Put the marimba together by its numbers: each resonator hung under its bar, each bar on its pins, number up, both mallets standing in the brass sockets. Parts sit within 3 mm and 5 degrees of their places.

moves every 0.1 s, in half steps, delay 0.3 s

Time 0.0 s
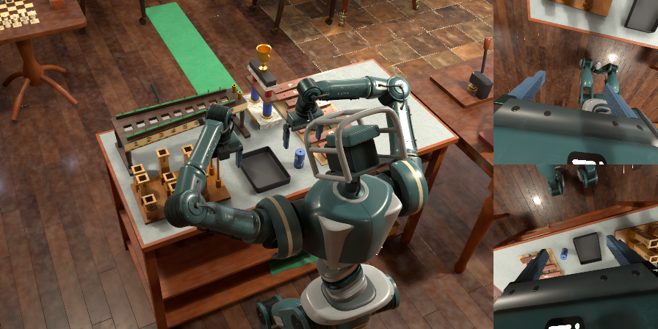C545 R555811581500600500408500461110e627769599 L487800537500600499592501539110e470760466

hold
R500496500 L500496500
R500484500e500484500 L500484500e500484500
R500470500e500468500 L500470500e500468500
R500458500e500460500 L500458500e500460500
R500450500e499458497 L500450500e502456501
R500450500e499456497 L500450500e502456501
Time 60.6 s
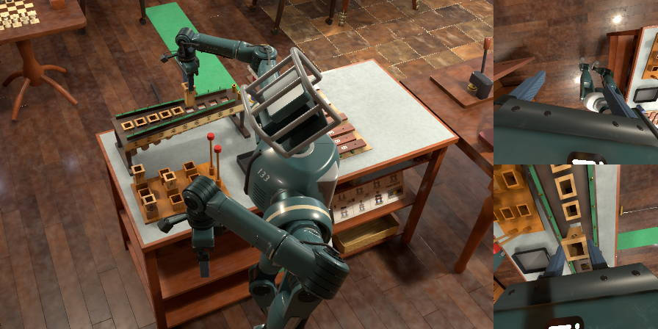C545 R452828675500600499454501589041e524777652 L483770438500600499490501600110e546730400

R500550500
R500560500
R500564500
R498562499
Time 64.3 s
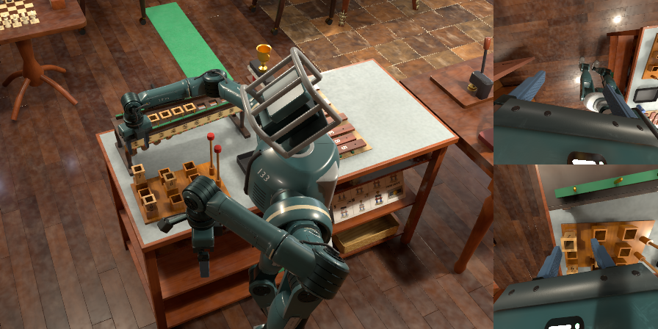C545 R410854605500600500587500548056e480792632 L483770438500600499490501600110e546730400

R500512500
R500502500498500499500
hold
R500500500500500500500
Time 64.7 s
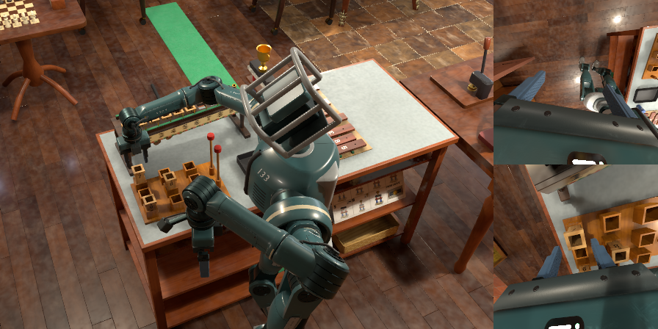C545 R409861601499600500592500540056e478794630 L483770438500600499490501600110e546730400

hold
hold
R500522500
R498544499
R499544497
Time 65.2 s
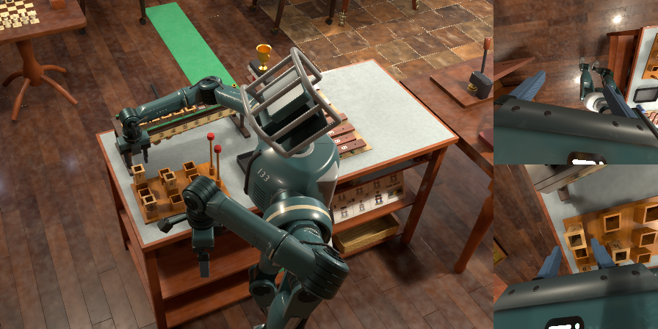C545 R409861601500600500592500540056e478795629 L483770438500600499490501600110e546730400

R501532498
R500516500
hold
hold
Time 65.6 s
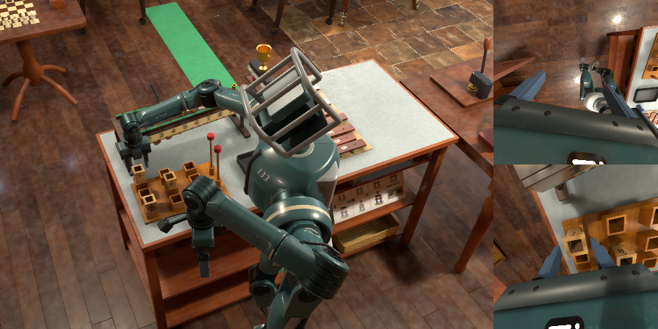C545 R409869601500600500592500540056e477798628 L482770438500600499490501600110e546730400

R500500500500500500477
hold
hold
hold
hold
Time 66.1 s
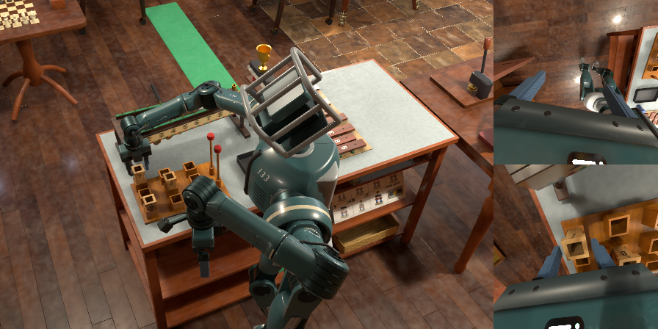C545 R409870601500600500592500540046e477798628 L483770438500600499490501600110e546730400

hold
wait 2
R500470500
R500438500
R500416500
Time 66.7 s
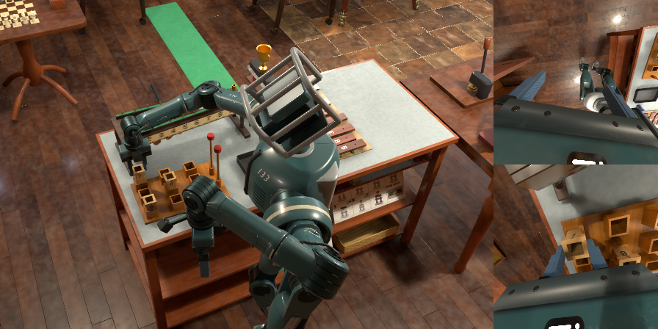C545 R409870601500600500592500540041e477798628 L483770438500600499490501600110e546730400

R506408502501496498500
R525418518501480498500
R548432536500464500500
R572438553500454500500
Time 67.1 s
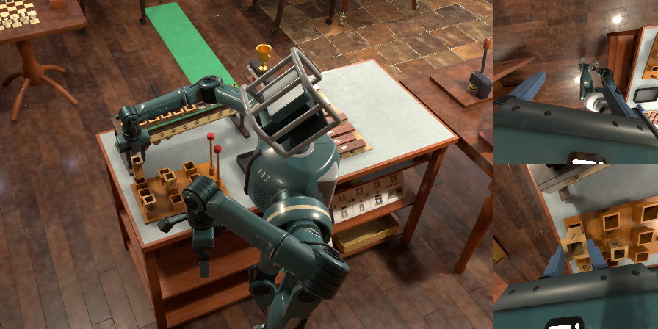C545 R409853601500600500591500541041e478792631 L483770438500600499490501600110e546730400

R589438564499448497500
R594438568499444497500
R593442570501444498500
R589446577501444498500
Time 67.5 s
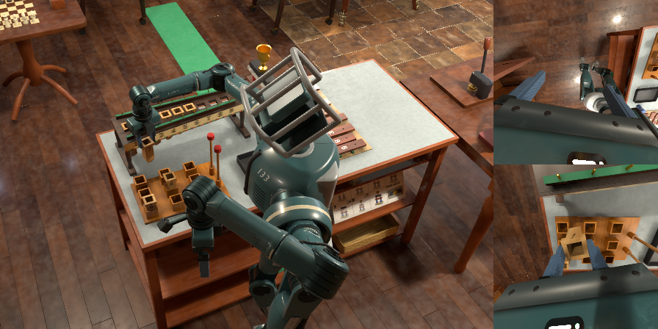C545 R427836614500600500569500572041e493785642 L483770438500600499490501600110e546730400

R583450585499444497500
R574460597498444499500
R566470609500444500500
R554480617501444498500
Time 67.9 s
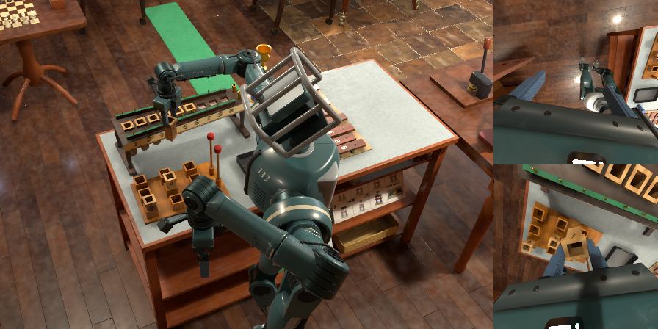C545 R444826629500600500538500593041e515779651 L483770438500600499490501600110e546730400

R544490621501444498500e550496504
R537496623500444500500e534500500
R532500624500444500500e522500500
R529510609502450501500
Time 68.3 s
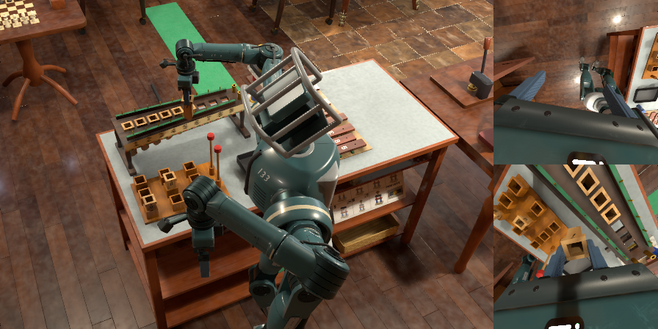C545 R456821654500600500496500600041e531775653 L483770438500600499490501600110e546730400

R520520587502458501500
R510528551502474501500
R503532520502488501500
R500522504
